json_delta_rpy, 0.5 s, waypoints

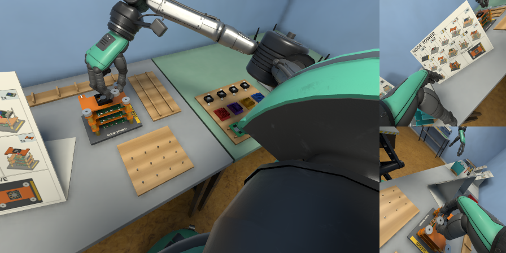R 492 -204 154, -1 3 -100, 1 100 3, 13, tips 16 31 124, 24 61 126, 7 58 124, -10 43 56, -22 42 51. L 383 371 213, 0 0 -100, -88 48 0, 96, tips 15 12 123, 21 -106 124, 4 -106 125, -13 -107 122, -28 -104 102. Base. Head -46 46. Camera 112 -58 483, 38 -50 -78, -71 -70 9

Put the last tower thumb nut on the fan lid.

{"right": {"position": {"x": 47.8, "y": 33.5, "z": -0.1}, "rotation": {"roll": 0.0, "pitch": -0.4, "yaw": 21.9}, "grip": 0.00, "thumb": {"thumb_x": 1.6, "thumb_y": 10.0, "thumb_z": -3.0}, "index": {"index_x": -0.7, "index_y": -6.9, "index_z": -2.2}, "middle": {"middle_x": -0.2, "middle_y": -2.9, "middle_z": -1.1}, "ring": {"ring_x": -0.2, "ring_y": -0.2, "ring_z": 0.2}, "little": {"little_x": 0.3, "little_y": 0.0, "little_z": -0.1}}, "left": {"position": {"x": 0.2, "y": 0.1, "z": -0.2}, "rotation": {"roll": -0.1, "pitch": 0.0, "yaw": 0.0}}}
